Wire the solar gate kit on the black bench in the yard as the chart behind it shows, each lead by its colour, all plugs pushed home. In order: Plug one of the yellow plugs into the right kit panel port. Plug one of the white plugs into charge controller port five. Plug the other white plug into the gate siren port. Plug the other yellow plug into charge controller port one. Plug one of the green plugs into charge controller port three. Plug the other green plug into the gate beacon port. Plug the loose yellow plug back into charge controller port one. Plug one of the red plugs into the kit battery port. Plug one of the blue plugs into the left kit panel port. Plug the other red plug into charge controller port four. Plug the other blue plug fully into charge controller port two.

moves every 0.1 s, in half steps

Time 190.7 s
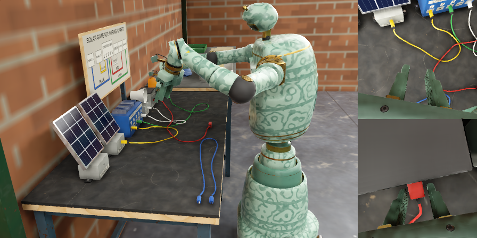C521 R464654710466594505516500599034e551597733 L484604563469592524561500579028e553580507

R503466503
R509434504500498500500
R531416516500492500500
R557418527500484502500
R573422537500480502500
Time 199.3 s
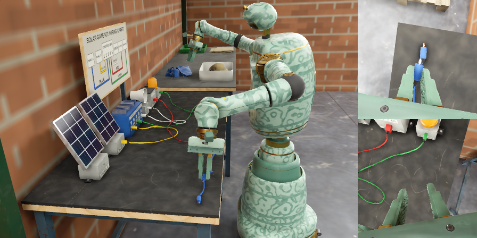C521 R516604749463592488468500595034e599579781 L517644477490594467404500529013e593580508

L431466602500562500500
L428472603500564500500
L426474605500564500500
L426476603500564500500
L426482605500564500500
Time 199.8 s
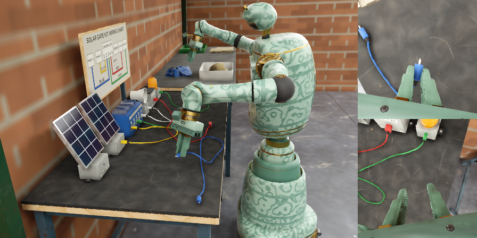C521 R516604749463592488468500595034e599579781 L498637504474594478437501578013e585581509

L425486607500566500500
L426490605501564502500
L426494605501564502500
L429494601500564502500e430510525
L432496596500560500500e430504530
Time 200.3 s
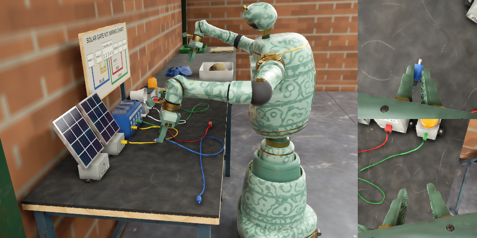C521 R516604749463592488468500595034e599579781 L478636532466594497491500600013e568585514

L442494582500550502500e439506530
L455496565500540502500
L473498541500526500500
L489498518
hold
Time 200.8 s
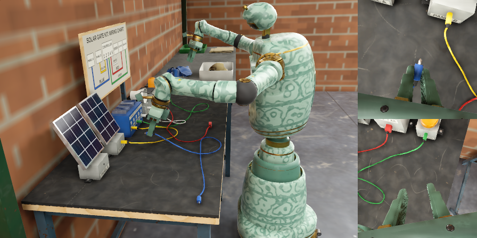C521 R516604749463592488468500595034e599579781 L470635544467594505516500599013e557586520

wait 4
L503498497
hold
hold
hold
B501504500
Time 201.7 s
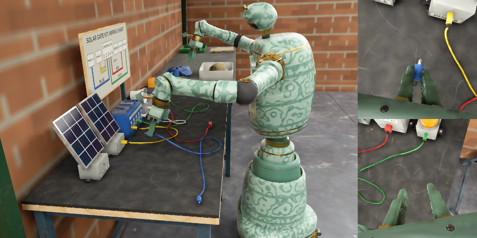C521 R516604749463592488468500595034e599579781 L470635543466594505516500599013e557586519

B505514500
B511529500
B516541500
B518549500
B519550500
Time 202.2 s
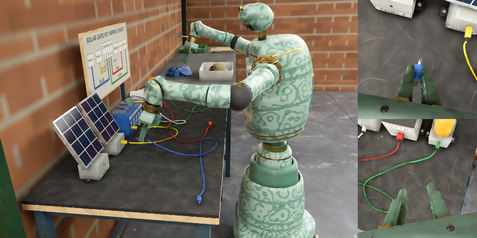C521 R507604734463592488468500595034e590579766 L461635528467594505516500599013e549586504

B517546500
L501498502 B514537500
B509524500
hold
hold
